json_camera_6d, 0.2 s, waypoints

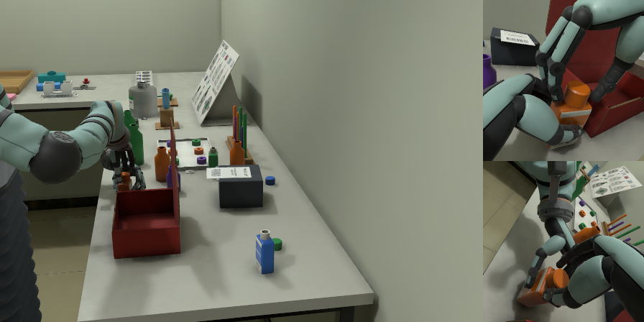R -296 35 1415, 1 94 35, 17 -34 92, 34, tips 13 16 105, 18 63 106, 3 63 106. L -293 78 1428, -1 77 -64, -100 0 1, 23, tips 13 -21 105, 18 -57 105, 3 -57 105. Base. Camera 1383, 0 -94 -34
{"right": {"position": [-0.296, 0.035, 1.415], "rotation": [-0.985, -0.053, 0.167, 0.175, -0.344, 0.922], "gripper": 0.034, "thumb": [0.013, 0.016, 0.105], "index": [0.018, 0.063, 0.106], "middle": [0.003, 0.063, 0.106]}, "left": {"position": [-0.293, 0.078, 1.428], "rotation": [-0.008, -0.642, -0.767, -1.000, -0.005, 0.014], "gripper": 0.023, "thumb": [0.013, -0.021, 0.105], "index": [0.018, -0.057, 0.105], "middle": [0.003, -0.057, 0.105]}, "base": [0.000, 0.000, 0.000]}

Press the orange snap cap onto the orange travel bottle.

{"right": {"position": [-0.295, 0.025, 1.412], "rotation": [-0.985, -0.054, 0.166, 0.175, -0.336, 0.926], "gripper": 0.034, "thumb": [0.013, 0.016, 0.105], "index": [0.018, 0.063, 0.106], "middle": [0.003, 0.063, 0.106]}, "left": {"position": [-0.293, 0.078, 1.428], "rotation": [-0.007, -0.642, -0.767, -1.000, -0.005, 0.014], "gripper": 0.009, "thumb": [0.014, -0.033, 0.102], "index": [0.018, -0.048, 0.103], "middle": [0.003, -0.054, 0.103]}, "base": [0.000, 0.000, 0.000]}
